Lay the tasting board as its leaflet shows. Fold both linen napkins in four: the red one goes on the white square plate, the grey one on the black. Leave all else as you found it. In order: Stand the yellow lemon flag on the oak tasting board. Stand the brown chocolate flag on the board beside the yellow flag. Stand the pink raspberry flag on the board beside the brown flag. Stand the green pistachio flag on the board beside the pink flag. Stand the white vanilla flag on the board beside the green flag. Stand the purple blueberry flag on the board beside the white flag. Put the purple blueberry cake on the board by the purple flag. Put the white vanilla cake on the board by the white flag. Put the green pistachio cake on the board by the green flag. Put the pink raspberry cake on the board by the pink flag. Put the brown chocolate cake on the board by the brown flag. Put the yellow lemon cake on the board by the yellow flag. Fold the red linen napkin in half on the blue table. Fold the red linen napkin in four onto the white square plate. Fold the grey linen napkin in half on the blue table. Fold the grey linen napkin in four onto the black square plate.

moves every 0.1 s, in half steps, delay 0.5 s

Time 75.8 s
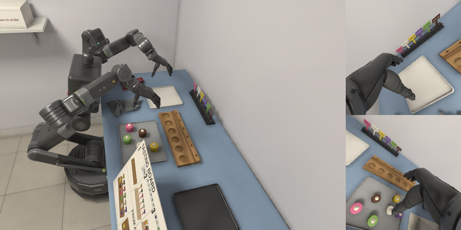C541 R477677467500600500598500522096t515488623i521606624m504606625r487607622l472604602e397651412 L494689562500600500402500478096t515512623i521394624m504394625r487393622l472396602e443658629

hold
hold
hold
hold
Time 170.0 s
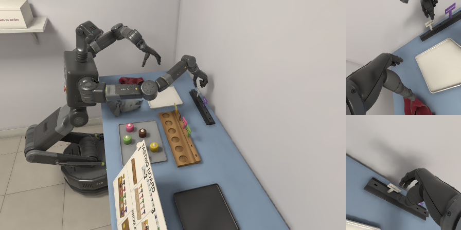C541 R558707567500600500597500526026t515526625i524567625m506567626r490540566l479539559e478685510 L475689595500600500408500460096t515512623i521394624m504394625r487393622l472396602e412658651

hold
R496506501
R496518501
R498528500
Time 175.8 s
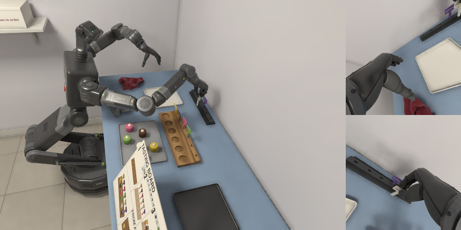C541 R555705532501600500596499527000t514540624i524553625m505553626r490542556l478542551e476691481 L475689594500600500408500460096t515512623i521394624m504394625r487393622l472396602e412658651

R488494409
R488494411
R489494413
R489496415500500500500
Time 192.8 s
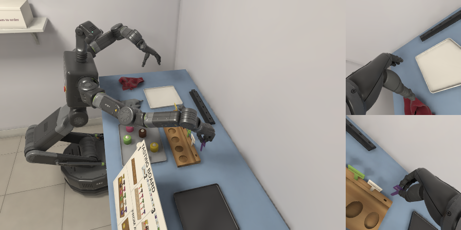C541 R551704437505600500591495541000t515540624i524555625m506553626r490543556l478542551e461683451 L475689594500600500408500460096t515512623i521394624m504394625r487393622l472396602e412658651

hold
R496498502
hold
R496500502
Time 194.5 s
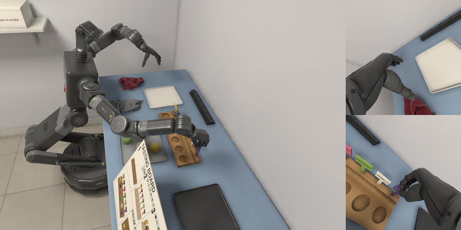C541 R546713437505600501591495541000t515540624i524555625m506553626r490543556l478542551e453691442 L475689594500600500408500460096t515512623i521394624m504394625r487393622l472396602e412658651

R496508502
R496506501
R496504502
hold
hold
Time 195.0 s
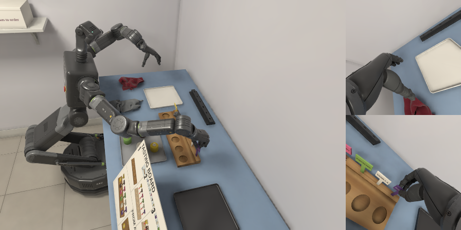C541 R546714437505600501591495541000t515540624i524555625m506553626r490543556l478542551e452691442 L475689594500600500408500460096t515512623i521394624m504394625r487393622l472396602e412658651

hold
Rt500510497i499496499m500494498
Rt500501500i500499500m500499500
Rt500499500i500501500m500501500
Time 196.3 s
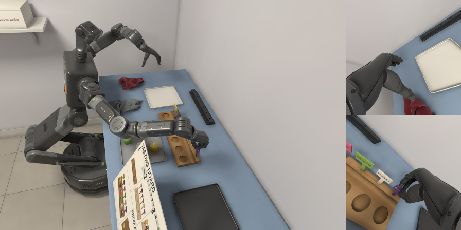C541 R546716437505600501591495541005t515537624i524558625m506556625r490543556l478542551e451691441 L475689594500600500408500460096t515512623i521394624m504394625r487393622l472396602e412658651

Rr500500502
hold
Rr500499501l501500501
Rr500499501
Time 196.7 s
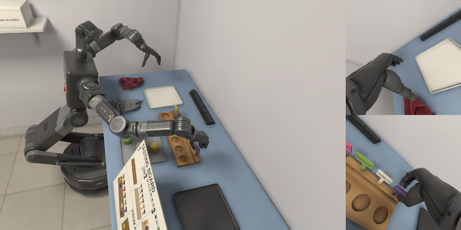C541 R546716437505600501591495541026t515527624i524567625m506567626r490541562l478540556e451691441 L475689594500600500408500460096t515512623i521394624m504394625r487393622l472396602e412658651

Rl500500501
R496484501t500498500i500502500m500502499
R496462501
R494444501m500501500
R494438503
R494450501
R496472502
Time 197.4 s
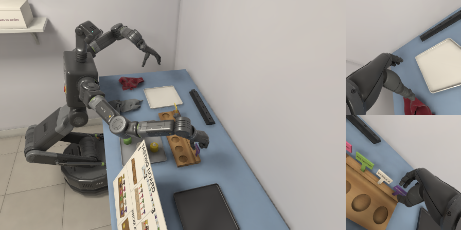C541 R546716437505600501591495541027t515526624i524568625m506568626r490540566l478540559e451691441 L475689594500600500408500460096t515512623i521394624m504394625r487393622l472396602e412658651

hold
hold
R491498521t500499500i500501500m500501500
R484498544
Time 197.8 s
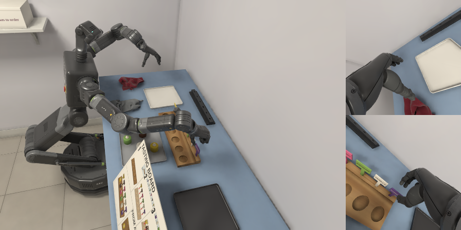C541 R546705437505600501591495541030t515524624i524569625m506569625r490540566l478540559e454688443 L475689594500600500408500460096t515512623i521394624m504394625r487393622l472396602e412658651

R476500564500502500500m500501500
R473500574
R471502584502502500500
R469500591502502500500
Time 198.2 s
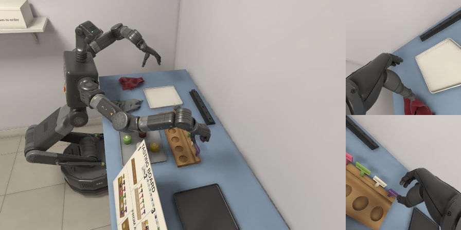C541 R546704437505600501591495541030t515524624i524569625m506569625r490540566l478540559e455687444 L475689594500600500408500460096t515512623i521394624m504394625r487393622l472396602e412658651

R468500595502504500500
R465500599
R465502599502504502500
R466502597e504500503
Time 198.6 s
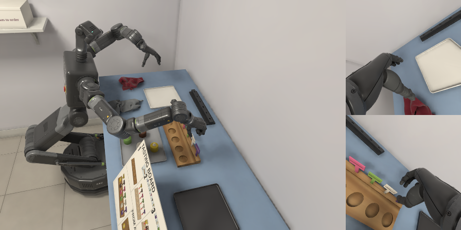C541 R541704450505600500592495540032t514523624i524570625m507570625r490540566l478540559e449690439 L475689594500600500408500460096t515512623i521394624m504394625r487393622l472396602e412658651

R468502597
R468500595500502500500
R471500586500504500500
R472498578502504500500
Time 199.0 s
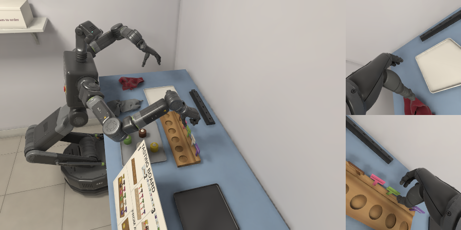C541 R535705470505600501592495538032t514523624i524570625m507570625r490540566l478540559e445691436 L475689595500600500408500460096t515512623i521394624m504394625r487393622l472396602e412658651

R475498568
R479500555
R488510532
R494520515
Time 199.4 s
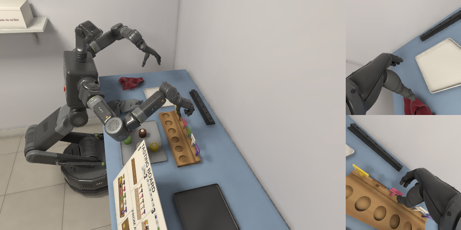C541 R529706489505600501593495536032t514523624i524570625m507570625r490540566l478540559e447692437 L475689594500600500408500460096t515512623i521394624m504394625r487393622l472396602e412658651

R498530502
R498534500
R498532500
R498526500t501503500i500498500m500497500
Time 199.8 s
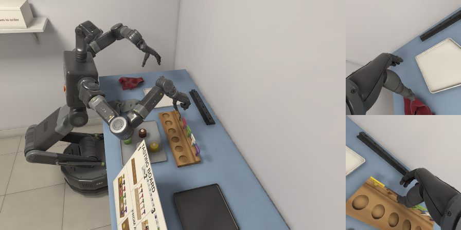C541 R525707502505600502594495534032t514523624i524570625m507570625r490540566l478540559e451693441 L475689594500600500408500460096t515512623i521394624m504394625r487393622l472396602e412658651

R502512502500502500500t501505500i500496500m500495500
R504504501i500496500m500495500
R504496503t500504500i500496500m500495500
R504496503t500503500i500496500m500496500
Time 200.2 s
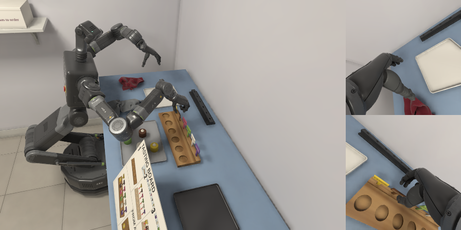C541 R525713503504600502594495534032t514523624i524570625m507570625r490540566l478540559e450695440 L475689594500600500408500460096t515512623i521394624m504394625r487393622l472396602e412658651

R504496503t500503500i500496500
Ri499499500
R500498502t500508498i499497499m500495498r500500498l501500499
Rt499500500i500499500m500499500r500500501l501499500
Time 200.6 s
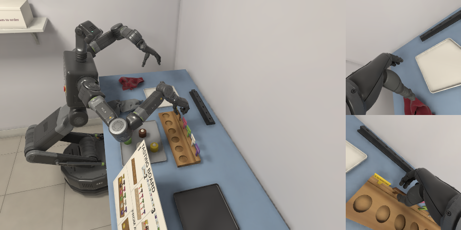C541 R525716503504600502594495534023t515528624i524566625m506565625r490540566l478540559e450695440 L475689594500600500408500460096t515512623i521394624m504394625r487393622l472396602e412658651

Rt500504499i500497500m500498499r500500499
Rt500498501i500500501m500500501r500500501l500500501
Rt500502501i500496501m500496501
R498496500t500502501i500496500
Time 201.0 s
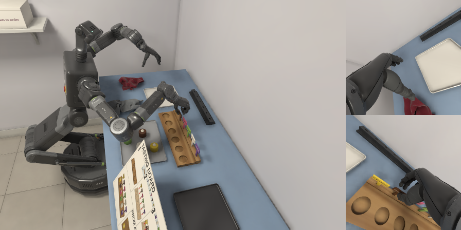C541 R527716503504600502594495534016t515531624i523563625m506562625r490540566l478540559e450696441 L475689594500600500408500460096t515512623i521394624m504394625r487393622l472396602e412658651

Rt500504500i500494499m500495500
Rt500505500i500494500m500494500
Rt500505500i500495500
Rt500501499i500497499m500498499
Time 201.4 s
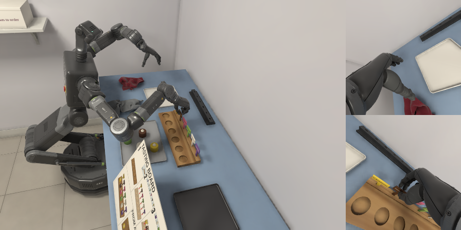C541 R527716503504600502594495534011t515534624i523561626m507559625r490540566l479539559e451696441 L475689594500600500408500460096t515512623i521394624m504394625r487393622l472396602e412658651

Rt501509496i499497498m499496497r500500499l500500499
Rt502517493i498494497m499493495r500500497l500500497
Rt502521492i498492496m499491495l501500497
Rt502519493r500500497
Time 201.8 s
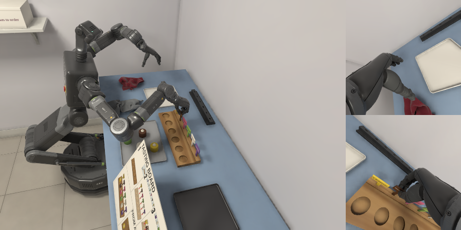C541 R527716503504600502594495534002t515537625i524554626m507553626r490540566l479539560e451696441 L475689594500600500408500460096t515512623i521394624m504394625r487393622l472396602e412658651

Rr500500497l501501498
Rr500500497l500500498
R498498502r500500497l500500498
Rr500500497l500500498
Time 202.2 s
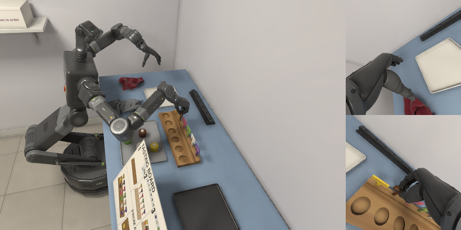C541 R527716503504600502594495534000t515539624i523554625m506552625r490540564l479539558e451696441 L475689594500600500408500460096t515512623i521394624m504394625r487393622l472396602e412658651

hold
R496498501r500501498l500501498
hold
Rt501509497i499496499m499496498
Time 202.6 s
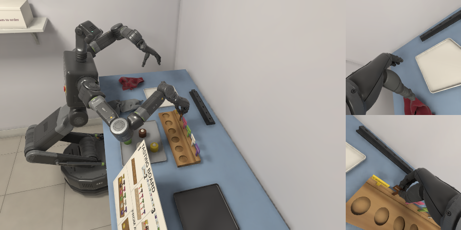C541 R527716503504600502594495534000t515539624i524554625m506552625r490540561l479540555e451696441 L475689594500600500408500460096t515512623i521394624m504394625r487393622l472396602e412658651

Rt499500500i500499500m500499500r500499501l500499501
Rt500499500i500501500m500501500
Rt500499500i500502500m500502500
Rt500499500i500503500m500502500
Rt500498500i500503500m500503500
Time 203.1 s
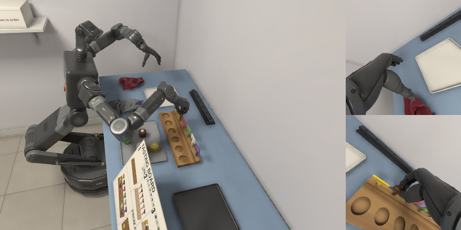C541 R527717503504600502594495534000t515539624i524554625m506552625r490541558l479541552e451696441 L475689594500600500408500460096t515512623i521394624m504394625r487393622l472396602e412658651

Rt500491500i500508500m500510500r500500502l500500502
Rt500490500i500510500m500512500l501500504
Rr500501504
Rl500500504
